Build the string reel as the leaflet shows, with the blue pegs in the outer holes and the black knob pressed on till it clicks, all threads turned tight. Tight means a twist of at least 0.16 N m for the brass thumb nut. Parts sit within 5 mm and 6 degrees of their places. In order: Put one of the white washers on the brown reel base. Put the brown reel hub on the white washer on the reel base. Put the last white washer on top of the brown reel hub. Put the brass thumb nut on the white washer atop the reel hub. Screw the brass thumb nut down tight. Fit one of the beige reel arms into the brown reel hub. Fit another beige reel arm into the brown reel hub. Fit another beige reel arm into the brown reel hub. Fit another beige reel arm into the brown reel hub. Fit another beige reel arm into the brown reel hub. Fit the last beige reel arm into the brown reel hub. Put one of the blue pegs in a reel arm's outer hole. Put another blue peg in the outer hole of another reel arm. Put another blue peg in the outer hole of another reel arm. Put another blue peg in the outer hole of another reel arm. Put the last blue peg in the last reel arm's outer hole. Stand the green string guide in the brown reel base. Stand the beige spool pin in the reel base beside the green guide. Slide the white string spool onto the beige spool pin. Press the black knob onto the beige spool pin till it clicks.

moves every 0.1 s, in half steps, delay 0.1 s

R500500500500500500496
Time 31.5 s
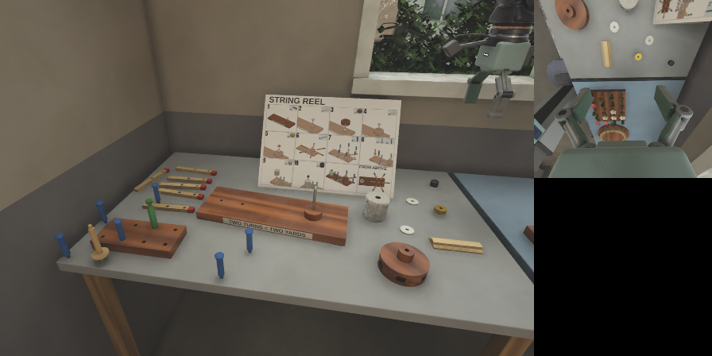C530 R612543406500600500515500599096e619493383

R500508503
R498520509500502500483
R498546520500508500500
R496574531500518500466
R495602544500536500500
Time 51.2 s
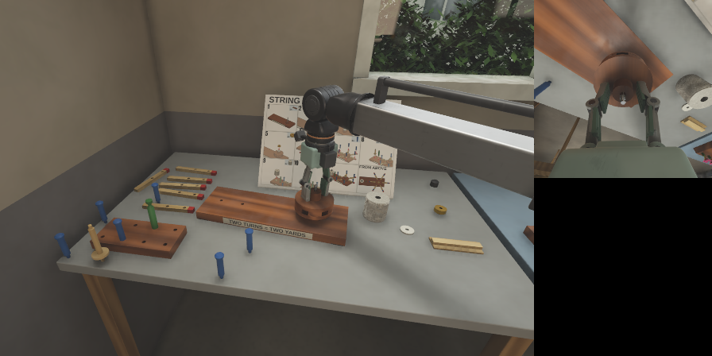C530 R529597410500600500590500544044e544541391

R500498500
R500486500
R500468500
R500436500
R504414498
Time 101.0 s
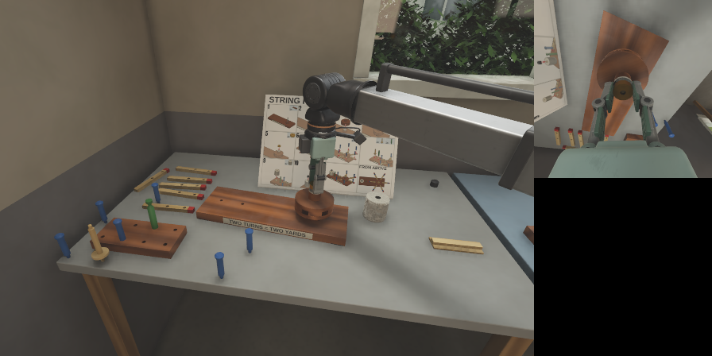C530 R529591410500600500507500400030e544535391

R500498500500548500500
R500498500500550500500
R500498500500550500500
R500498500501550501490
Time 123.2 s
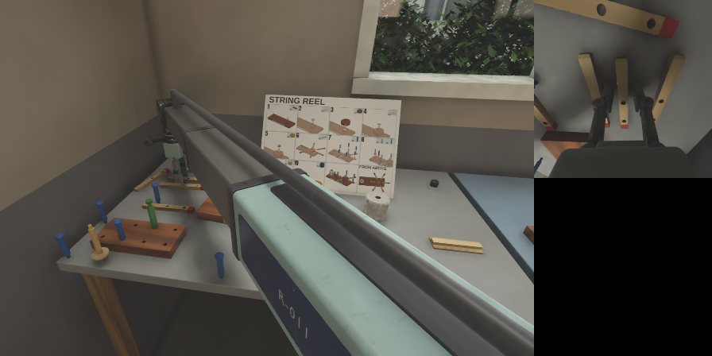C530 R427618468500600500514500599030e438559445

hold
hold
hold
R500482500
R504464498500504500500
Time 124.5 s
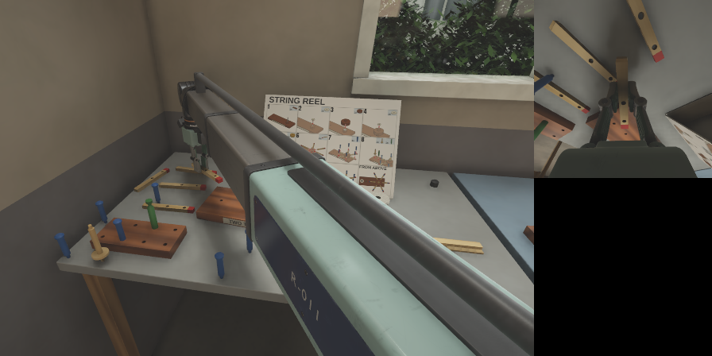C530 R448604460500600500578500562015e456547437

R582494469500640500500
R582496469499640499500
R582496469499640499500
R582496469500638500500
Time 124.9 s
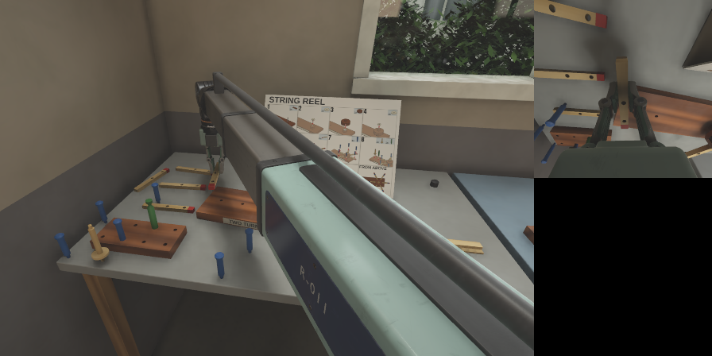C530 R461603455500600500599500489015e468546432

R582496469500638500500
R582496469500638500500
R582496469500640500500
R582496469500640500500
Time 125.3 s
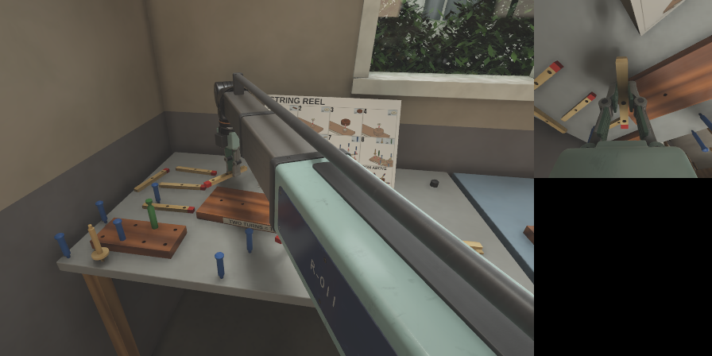C530 R475602450500600500564500423015e480545427

R582496469500640500500
R581496471500640500500
R584498471500640500500
R585498469500638500500
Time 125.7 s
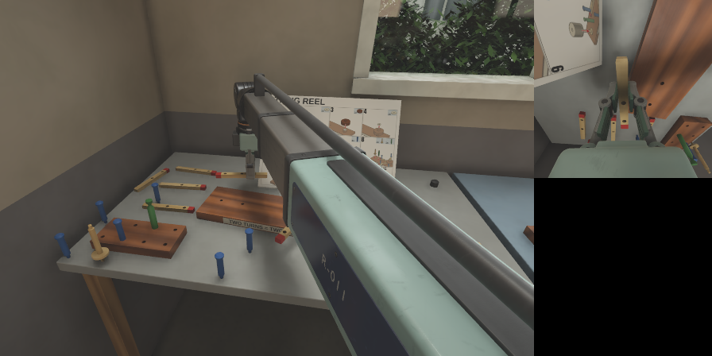C530 R488601445500600500490500400015e492544421

R595500467500636500500
R602502466499628499500
R606506467499606499500
R602508468499580499500
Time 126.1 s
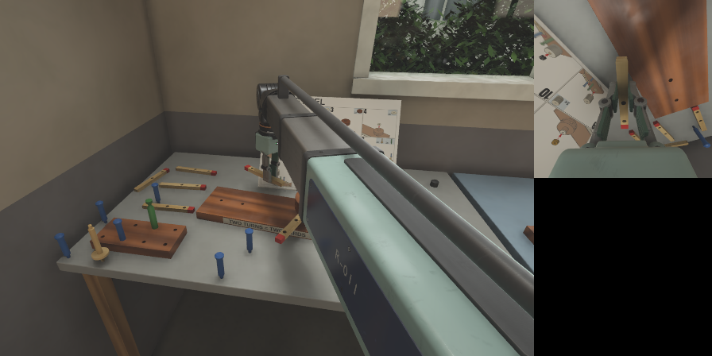C530 R503601440500600500425500433015e506544416

R584508473501550499500
R561506480501526499500
R535504488
hold
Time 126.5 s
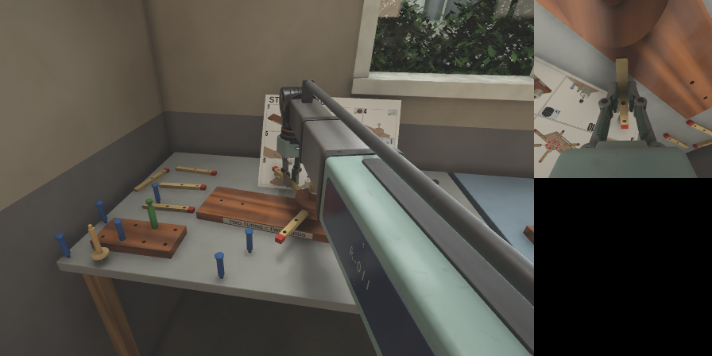C530 R516603435500600500409500457015e518545411

hold
R501500501
hold
hold
hold
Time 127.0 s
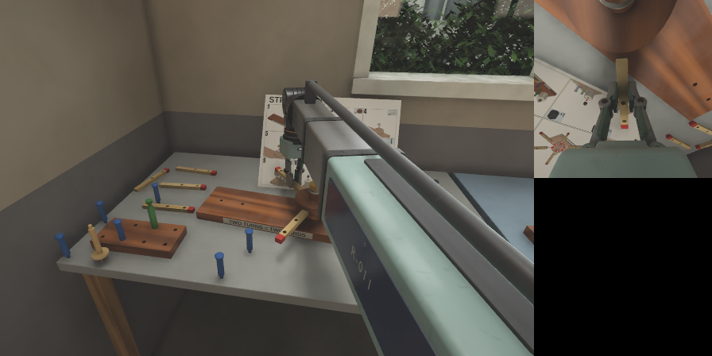C530 R518603435500600500409500458015e520546410

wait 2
R500500497
R503502494500502500500
R505502491
R505502488
R506500487
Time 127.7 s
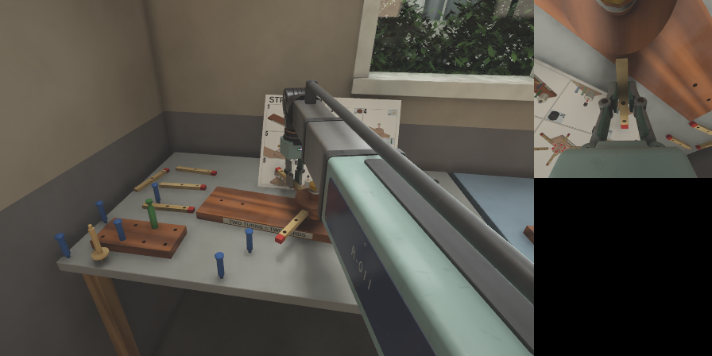C530 R518603435500600500409500458015e520546410

R506500487
R506500487
R506500487
R506500487
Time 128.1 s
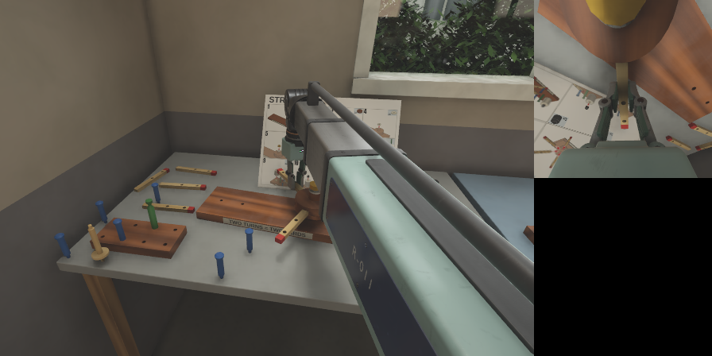C530 R519603433500600500409500459015e521546408

R506500487
R506500487
R505500486
R505500486
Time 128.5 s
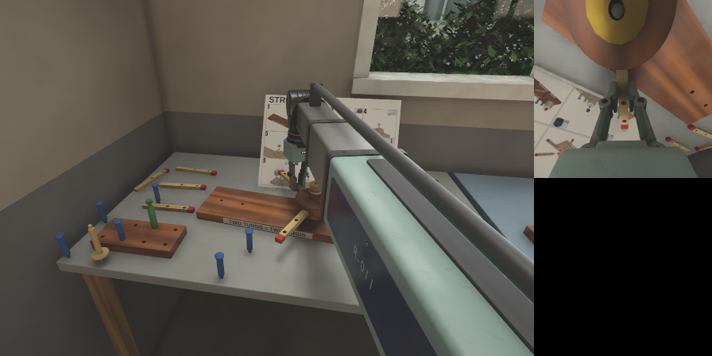C530 R520603430500600500409500459015e522546405

R506500487
R506500487
R506500487
R506500487
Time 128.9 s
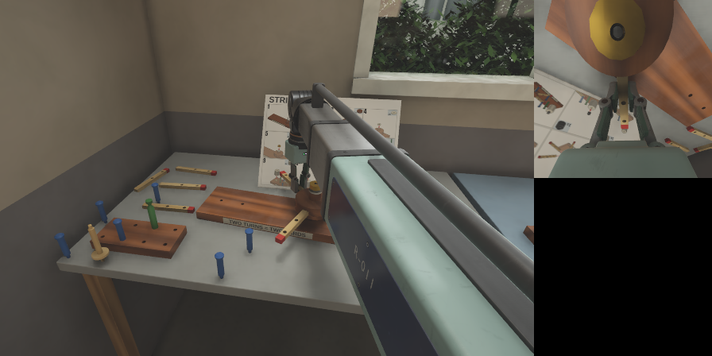C530 R521603428500600500409500459015e523546403

R506500487
R505500488
hold
hold
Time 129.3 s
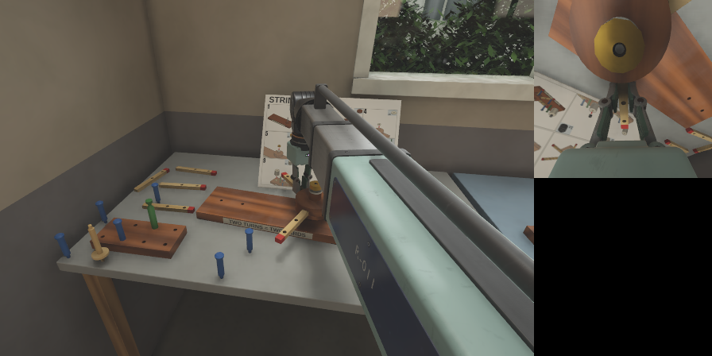C530 R522603426500600500409500459015e523546401

hold
R500500500500500500512
hold
hold
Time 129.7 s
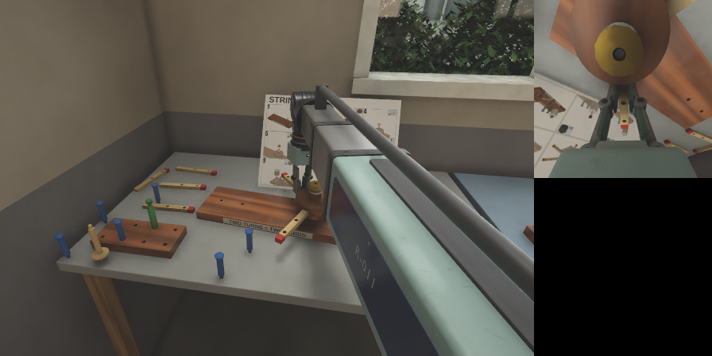C530 R522603426500600500409500459016e524546401

hold
R500498500
R500484500
R499468501
R493442505500498500500
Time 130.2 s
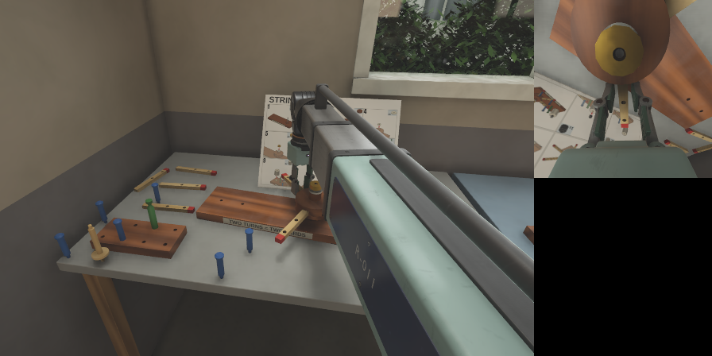C530 R522603426500600500409500459027e524545401

R481428512500492500500
R449434532500476500500
R419456551500454500503
R397484566500422500500
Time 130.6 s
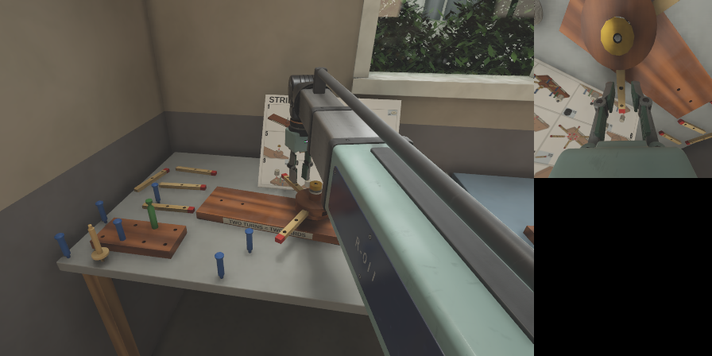C530 R519593427500600500411500455027e521537402

R390502570500394500500
R397512566499376501500
R405516560499368501500
R413518554500366500500
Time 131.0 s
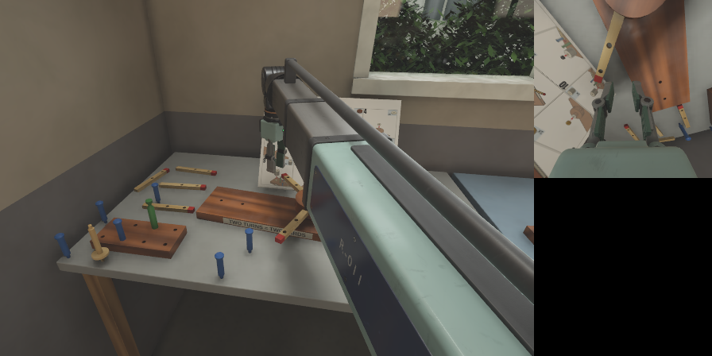C530 R503591438500600500444500417030e507535413

R417520552500366500500
R417520552500366500500
R417520552500366500503
R417520552500366500500
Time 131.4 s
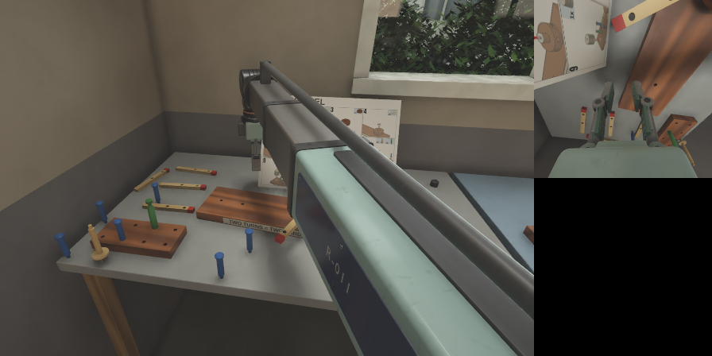C530 R489594447500600500515500401030e494538423

R417520552500366500500
R417520552499364501500
R417520552499364501500
R417520552499364501500
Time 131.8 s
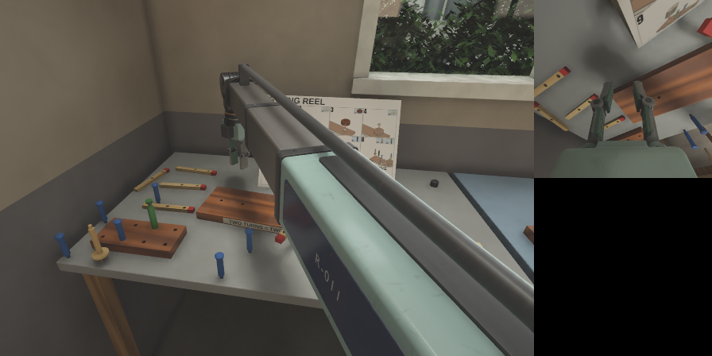C530 R475597455501600500579499438033e482541431

R417520552501366501500
R417520552501366501500
R417520552501366501500
R416520553500364500500
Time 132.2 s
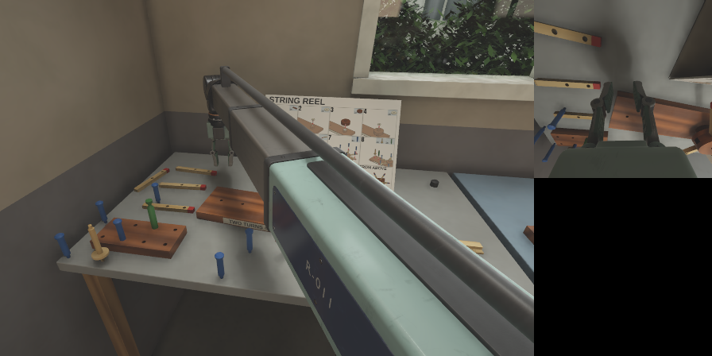C530 R462601464500600500600500509033e470544440

R415522555500366500500
R405524560500372500500
R398526564500384500500
R398526564500408500500
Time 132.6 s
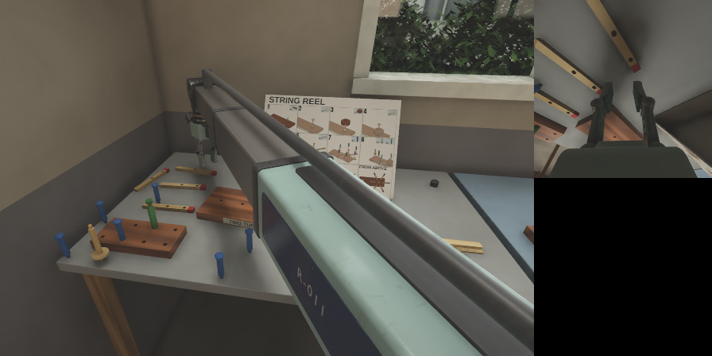C530 R448604473500600500567500574033e457547449

R405524560500434500500
R427518547500462500500
R446512532501480501500
R471506517
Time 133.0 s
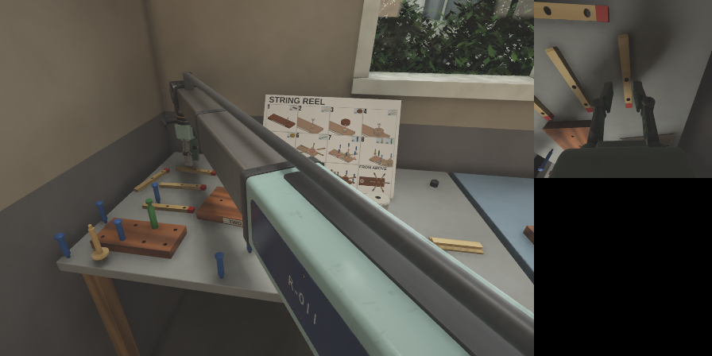C530 R433608482500600500529500596033e442550460

R488504508
hold
hold
R500500500
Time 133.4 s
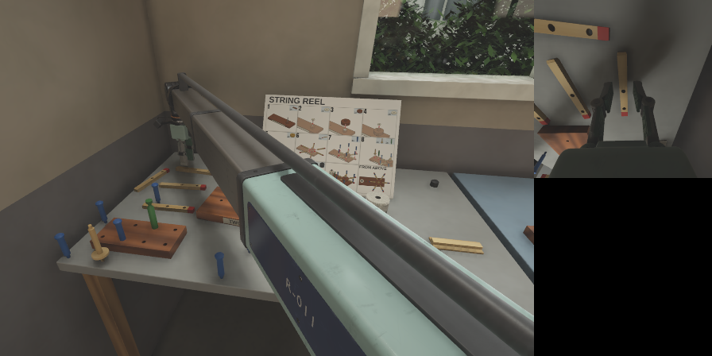C530 R429609485500600500526500597033e439551462

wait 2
R500508500
R500520500
R500534500
R500544500
R500540500
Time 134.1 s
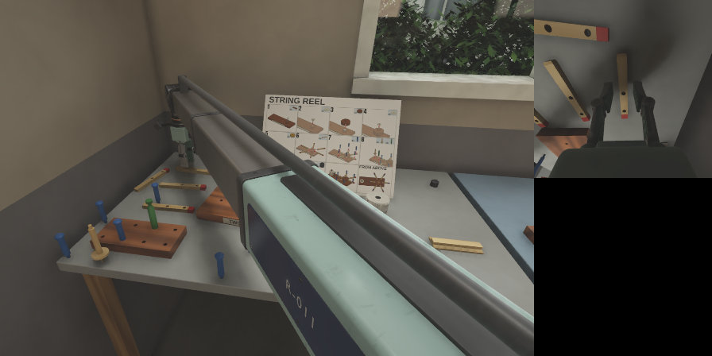C530 R429611485500600500526500597033e439553462

R500532500
R500518500
hold
hold
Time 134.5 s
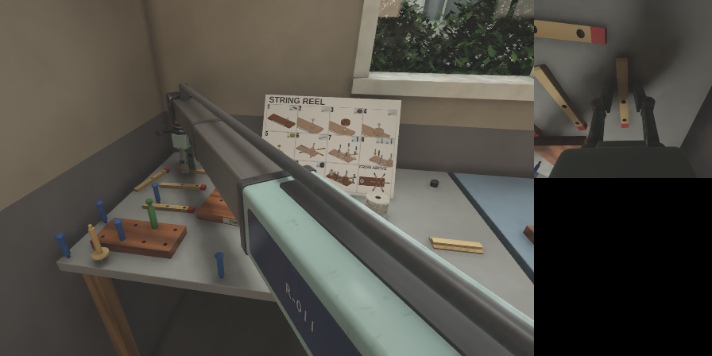C530 R429617485500600500526500597033e439559462

R500500500500500500475
hold
hold
R500500500
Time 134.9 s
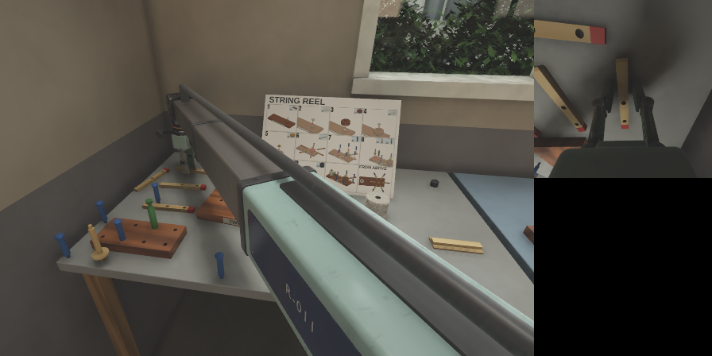C530 R429617485500600500526500597016e439559462

hold
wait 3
R500484500
R506464497
R527438482
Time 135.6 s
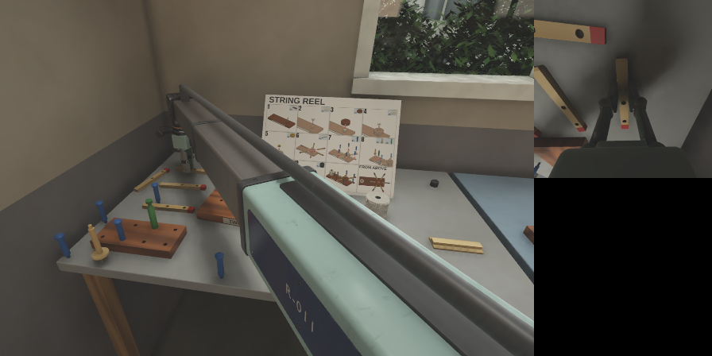C530 R429617485500600500526500597015e439559462

R558420463
R593420439500498500500
R618432421
R635450412499496499500
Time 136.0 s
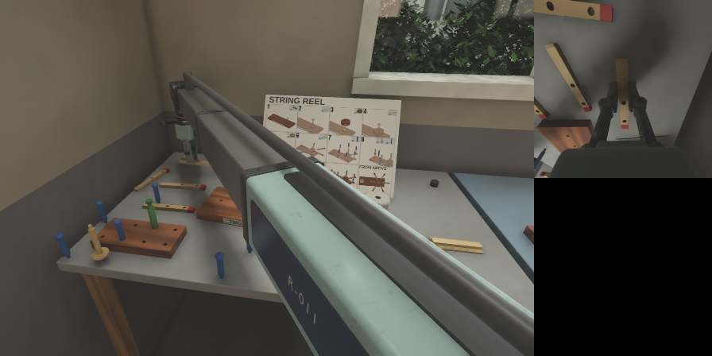C530 R436606480500600500526500597015e446549457

R643460408499496499500
R649468411499494499500
R652472416500494500500
R653474421500494500500
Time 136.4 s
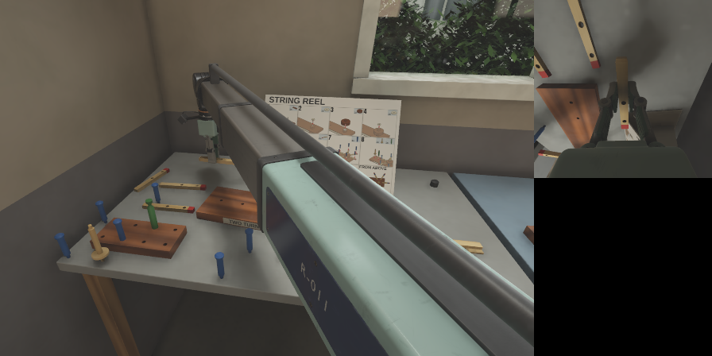C530 R462598464500600500523500597015e473541438

R658478425500494500500
R659480426499492499500
R659484426499492499500
R659486429499492499500
